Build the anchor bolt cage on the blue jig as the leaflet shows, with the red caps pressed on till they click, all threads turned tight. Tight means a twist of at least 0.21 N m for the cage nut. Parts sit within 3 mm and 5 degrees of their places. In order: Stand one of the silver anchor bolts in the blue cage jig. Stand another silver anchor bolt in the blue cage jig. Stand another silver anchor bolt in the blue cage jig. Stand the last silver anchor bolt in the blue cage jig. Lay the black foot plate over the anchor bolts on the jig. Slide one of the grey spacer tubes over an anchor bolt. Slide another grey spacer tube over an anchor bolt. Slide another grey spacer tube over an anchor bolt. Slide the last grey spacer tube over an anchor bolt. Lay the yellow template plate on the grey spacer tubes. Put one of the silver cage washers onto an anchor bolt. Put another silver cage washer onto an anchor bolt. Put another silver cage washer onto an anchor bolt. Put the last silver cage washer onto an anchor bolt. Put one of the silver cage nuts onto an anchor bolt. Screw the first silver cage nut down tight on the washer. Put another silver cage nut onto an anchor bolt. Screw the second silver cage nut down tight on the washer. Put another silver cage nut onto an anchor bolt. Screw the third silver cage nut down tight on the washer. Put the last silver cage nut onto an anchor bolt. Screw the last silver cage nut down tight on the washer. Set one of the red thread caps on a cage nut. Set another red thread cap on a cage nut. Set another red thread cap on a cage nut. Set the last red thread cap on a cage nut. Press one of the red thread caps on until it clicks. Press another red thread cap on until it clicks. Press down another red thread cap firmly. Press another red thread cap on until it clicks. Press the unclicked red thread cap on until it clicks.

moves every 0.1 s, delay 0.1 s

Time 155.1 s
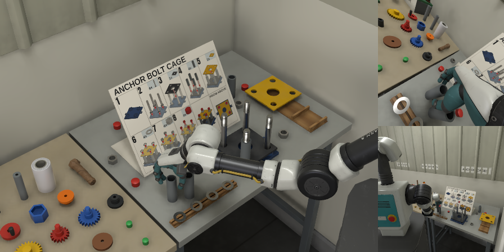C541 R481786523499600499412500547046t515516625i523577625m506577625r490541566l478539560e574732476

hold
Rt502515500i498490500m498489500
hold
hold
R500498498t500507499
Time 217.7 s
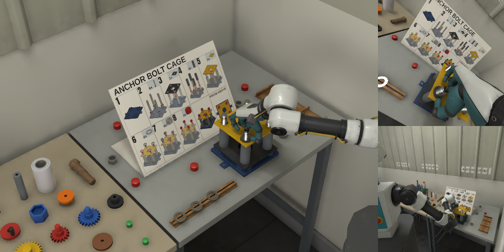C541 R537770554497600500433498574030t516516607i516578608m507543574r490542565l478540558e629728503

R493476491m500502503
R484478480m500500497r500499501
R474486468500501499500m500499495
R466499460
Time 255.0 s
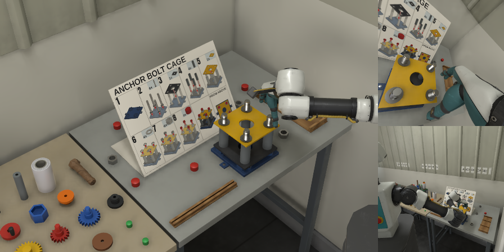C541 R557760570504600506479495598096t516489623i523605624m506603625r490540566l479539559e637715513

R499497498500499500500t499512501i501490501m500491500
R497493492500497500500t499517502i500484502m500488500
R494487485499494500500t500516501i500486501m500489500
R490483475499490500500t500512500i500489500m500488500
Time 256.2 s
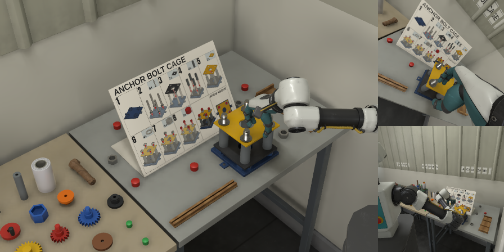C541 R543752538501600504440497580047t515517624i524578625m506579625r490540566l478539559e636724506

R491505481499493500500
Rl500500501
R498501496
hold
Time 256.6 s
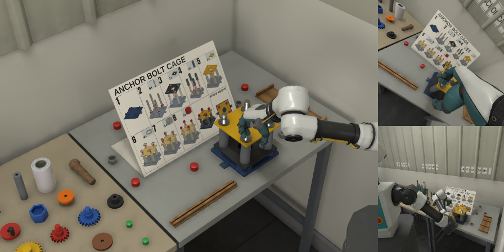C541 R541753532500600504434498575047t515516624i524578625m506578625r490540566l479539559e633729501

hold
B501499499
B506492490
B514480476
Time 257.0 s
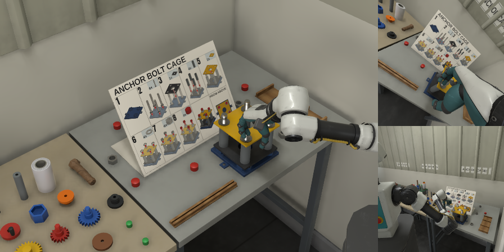C541 R541753533500600504434498575048t515516624i524578625m506578625r490540566l479539560e633729501

B522467461
B528458450
B532453444
B532452444
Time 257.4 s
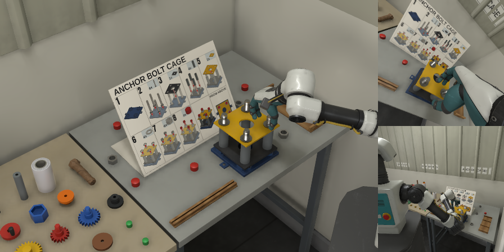C541 R552753557501600503444498583048t515515624i524578625m506578625r490540566l479539560e639729512

B529457449
B522467460
B514479473
B506491488
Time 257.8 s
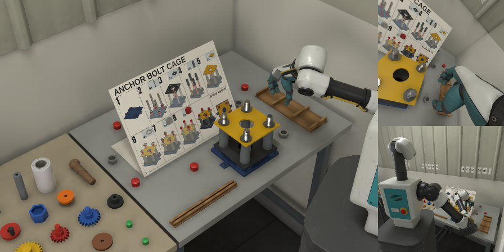C541 R569754585501600503456498590048t515516624i524578625m506578625r490540566l479539560e650729529

hold
hold
hold
hold
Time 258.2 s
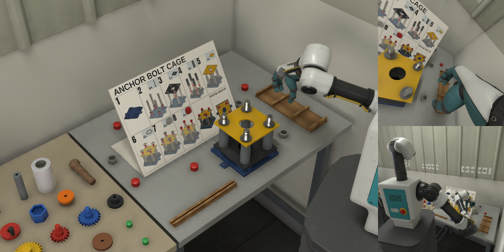C541 R569753583501600503457497590048t515516624i524578625m506578625r490540566l479539560e650730528

hold
hold
hold
hold
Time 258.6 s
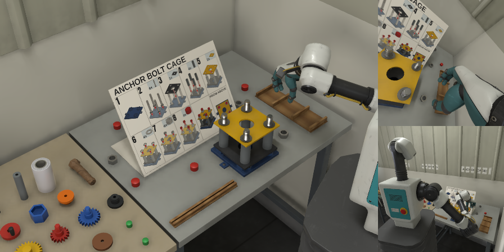C541 R570754585501600503457498590048t515516624i524578625m506578625r490540566l479539560e651729529

hold
hold
hold
hold
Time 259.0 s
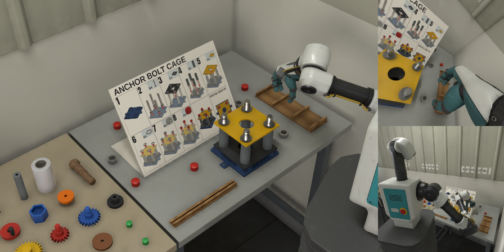C541 R569753584501600503457498590048t515516624i524578625m506578625r490540566l479539560e650729529

hold
hold
R500506500500497500500
R501515502500494500500
R503526505499490500500
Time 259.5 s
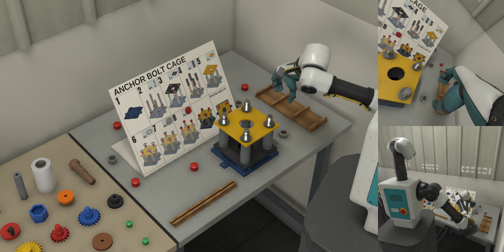C541 R570754584501600503456498590048t515516624i524578625m506578625r490540566l479539560e651729529

R504533507499487500500
R505540508499484501500
R506546508499483501500
R506548509499482501500
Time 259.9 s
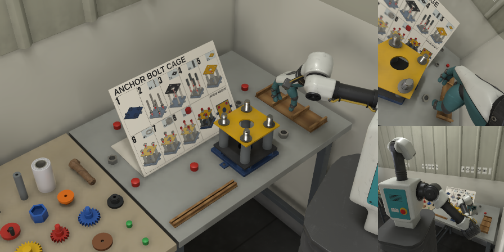C541 R571767587501600502442499581048t515516624i524578625m506578625r490540566l479539560e656727528

R506547509499482500500
R505540508499484500500
R504534506499487500500
R502525505500490500500
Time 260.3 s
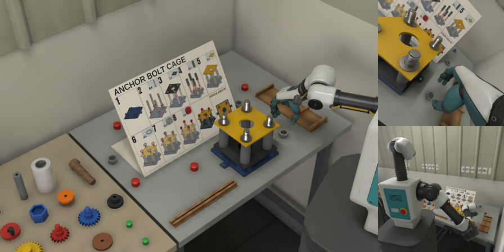C541 R574785590500600500425500566048t515515624i524578625m506578625r490540566l479539560e656729526

R501517503500493500500
R501508501
R500503500
hold
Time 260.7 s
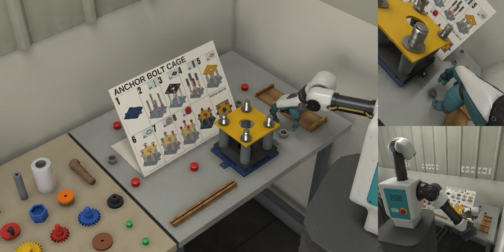C541 R575793592500600500418500558048t515515624i524578625m506578625r490540566l479539560e653731525

hold
hold
R500504499
R500510499500501501500
R499516499
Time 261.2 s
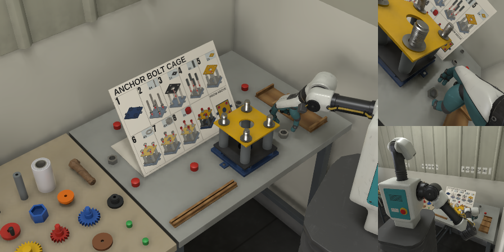C541 R575794592500600500418500558048t515515624i524578625m506578625r490540566l479539560e652732524

R499517499500501500500
R499515499
R500510499
R500505499
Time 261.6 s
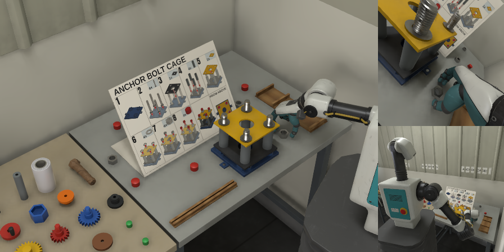C541 R575800592500600499419500559048t515515624i524578625m506578625r490540566l479539560e649734522

hold
hold
hold
Rt502513500i498491501m498490501
hold
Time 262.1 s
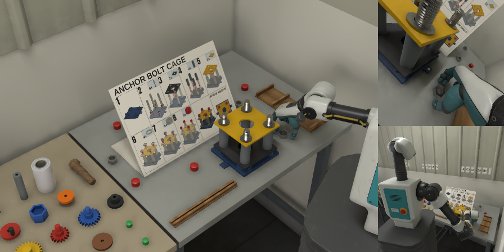C541 R575802592500600500419500559048t515515624i524578625m506578625r490540566l479539560e649735522

Ri498490500m497490501
Rt500504500i498489499m498490500
Rt500504500i498489499m499489500
Rt500507500i499489499m501488498
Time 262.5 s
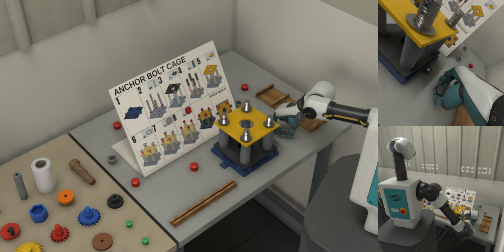C541 R574802592499600500419500559027t517526625i521568626m503567627r490540566l479539560e649735522

Rt500512499i500486497m502488496
Rt500517497i500487496m503490495
Rt501522494i501492497m503495496
Rt500523494i501496498m503499497
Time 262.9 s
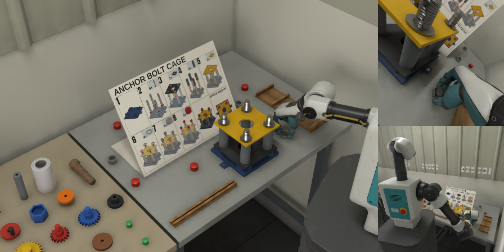C541 R574801592499600500419500559025t517522626i521562626m504561626r490540566l479539560e649735522

hold
hold
hold
R499490499
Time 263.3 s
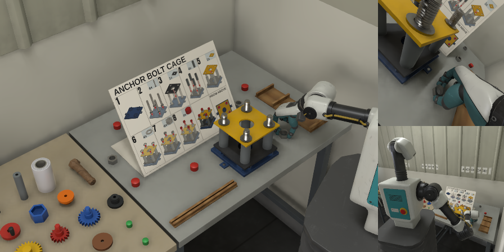C541 R575802592500600500419500559025t516526625i522566626m507567626r490540566l479539560e649735522

R499479499500499500500
R499464500500497500500
R499454500500495500500
R499445500500493500500
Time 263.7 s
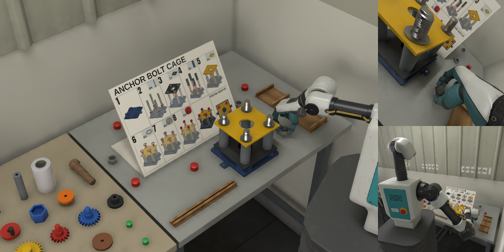C541 R575793592500600500418500557025t515527625i522566626m507567626r490540566l479539560e655729527

R499441499500492500500
R497440497500492500500
R493442495500492500500
R483446489499492500500
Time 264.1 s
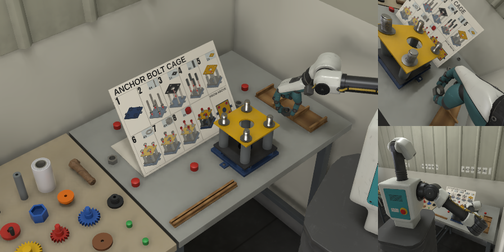C541 R575774592500600500413500549025t515527625i522566626m507567626r490540566l479539560e663713537

R473454483499493500500
R466469477500494500500
R464485475500494500500
R466495472500494500500
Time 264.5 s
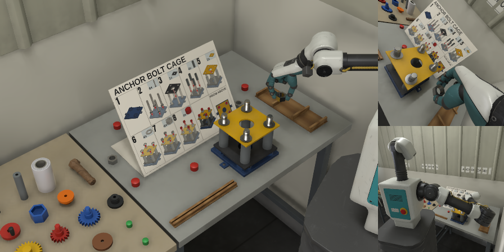C541 R566757587500600500409500541025t515527625i522566626m507567626r490540566l479539560e662704544

R475497468500494500500
R487499467500494500500
R498504473500495500500
R503508481
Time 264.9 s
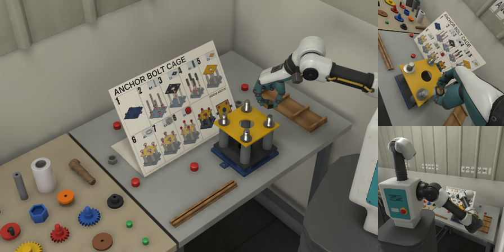C541 R556756574500600500405500533025t515527625i522566626m507567626r490540566l479539560e652723535

R502507490
R500504496
R498502498
R499501499
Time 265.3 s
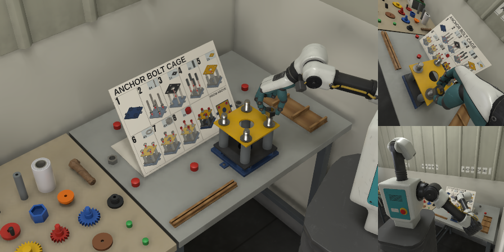C541 R557759570499600500405500531025t515527625i522566626m507567626r490540566l479539560e653725533

hold
hold
hold
R499500499498499501500
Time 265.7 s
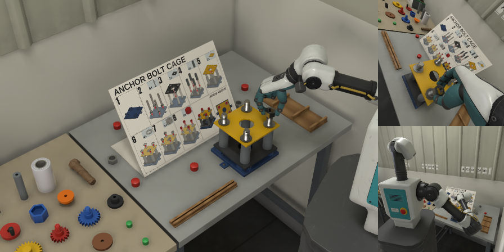C541 R557759570499600500405500531025t515527625i522566626m507567626r490540566l479539560e653725533

R499501500496500502500
R499503500
R500506499498500501500
R499510498
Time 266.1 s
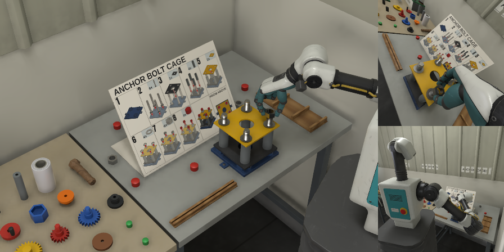C541 R557760571498600496405499531025t515527625i522566626m507567626r490540566l479539560e654723534

R499512499
R499512499
R499510499501501500500
R499506499500508499500
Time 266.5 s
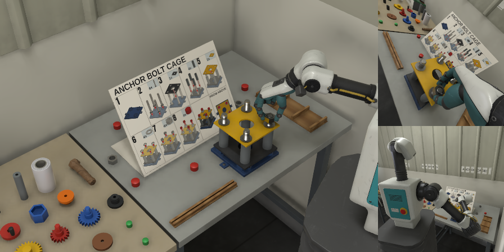C541 R557765570497600495405499531025t515527625i522566626m507567626r490540566l479539560e653726531

R499502499500518499500
R499501500499533498500
R499501500499547498500
R499501500499557497500
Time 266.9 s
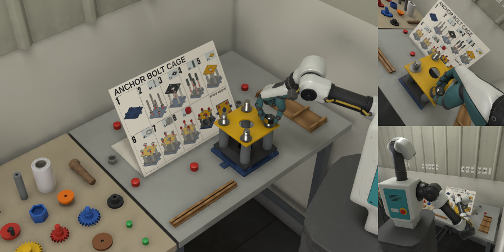C541 R557766570497600495423501564025t515527625i523566626m507567626r490540566l479539560e646737520

R499501500499561497500
R499501499498562497500
R499501499498562497500
R499501499498560496500
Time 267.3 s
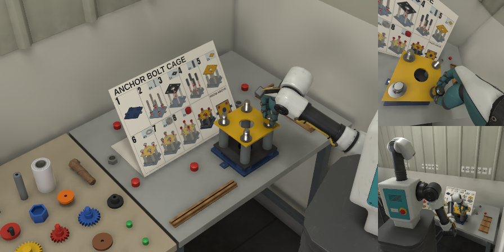C541 R557766570496600495482504598025t515527625i523566626m507567626r490540566l479539560e626748505

R499501499499556496500
R499500499499540497500
R500500499500522498500
R500500499
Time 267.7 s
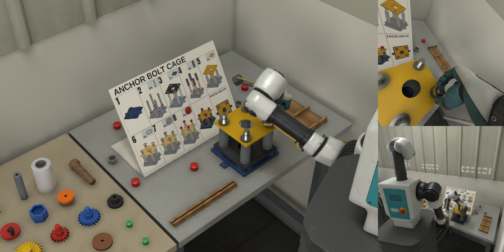C541 R557766571497600496544505590025t514527625i522566626m507568626r490540566l479539560e604747500

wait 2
Rt500501500i499498500m498497500
Rt500501500i500499500m500499500
Rt500498500i500502500m501502500
Rt500497500i500504500m501504500
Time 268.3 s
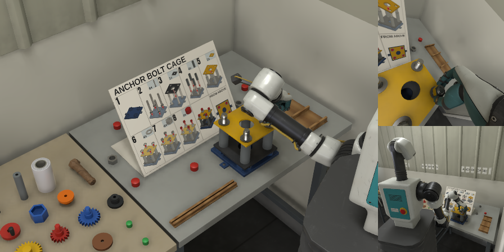C541 R557766571498600496547504588028t513525625i522567626m507569626r490540566l479539560e602747500

Rt501492499i500509499m500509499
Rt501482499i500519499m499519499
Rt501479499i501522499m499521499
Rm499513500
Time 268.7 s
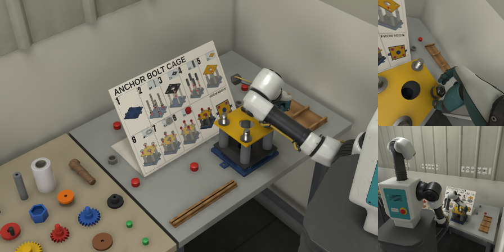C541 R557767570498600496547505588063t514508625i523586626m507587625r490540566l479539560e602747500

Ri501506500
hold
hold
hold
R503497503502500499500
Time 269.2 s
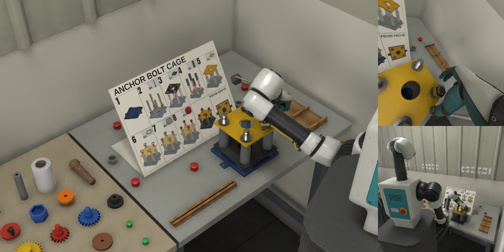C541 R557767570498600496547505588077t515501624i524592626m506592625r490540566l479539560e602747500

R506496507504500498500
R508497511504500498500
R506498512
R500499516
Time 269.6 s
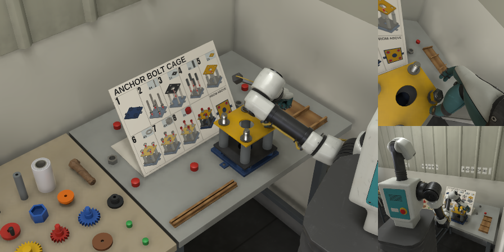C541 R560766575500600500547500588077t515501624i524592626m506592625r490540566l479539560e604747502

R495498520
R498499522
R506498522t502505501
R516499515
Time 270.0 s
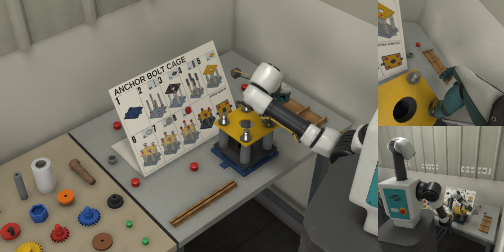C541 R559766581500600500547500588081t516496624i524592626m506592625r490540566l479539560e603745507

R523499505t498507501
R523499492t495507501
R518499481t492504500
R506499475t491499500
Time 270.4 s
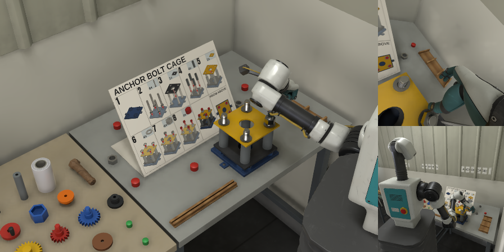C541 R567766583500600500547500588069t518509625i524592626m506592625r490540566l479539560e612745510

R494500475t493495499
R483500482t496492499
R477500492t501490499
R478500505t504491499
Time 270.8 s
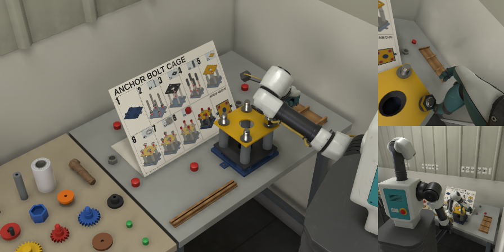C541 R564766576500600500547500588072t508506624i524592626m506592625r490540566l479539560e610747505

R483499515t507494500
R494499521t508499501
R505499521t508502501
R516499514t505506501
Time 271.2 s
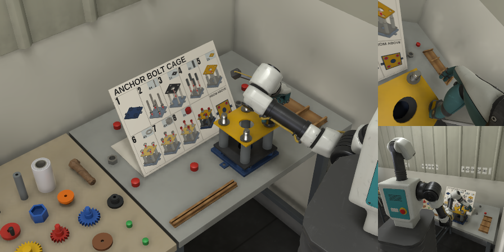C541 R559767581500600500546500589084t515493623i524592626m506592625r490540566l479539560e604745507

R522499505t501508501
R522499492t497509501
R518499482t493507500
R507499475t490502500
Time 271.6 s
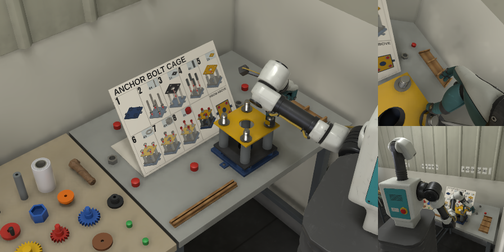C541 R565767584499600500547500588072t524505625i524592626m506592625r490540566l479539560e610745511

R495499475t489496499
R483500481t492492499
R477500491t497489499
R478500504t502489500
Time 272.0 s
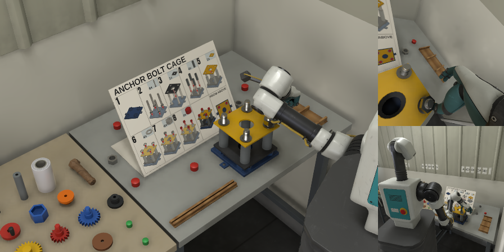C541 R563767576500600500547500588072t507505623i524592626m506592625r490540566l479539560e607747504

R482500515t506492500
R494500521t508498501
R505499522t509502501
R516499515t505505501
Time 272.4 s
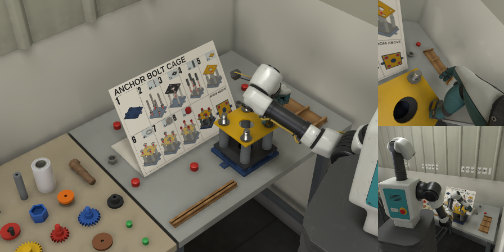C541 R559767582500600500547500588084t517493623i524592626m506592625r490540566l479539560e604744509

R523499505t500508501
R523499491t497508501
R518499481t492506501
R507499475t490501500
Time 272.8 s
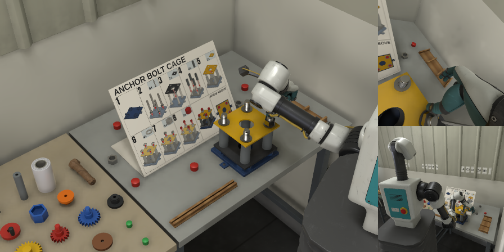C541 R566767584499600500547500588072t524505625i524592626m506592625r490540566l479539560e610745511

R495499475t490496499
R483500482t493493499
R477500490t498491499
R481500495t502491499
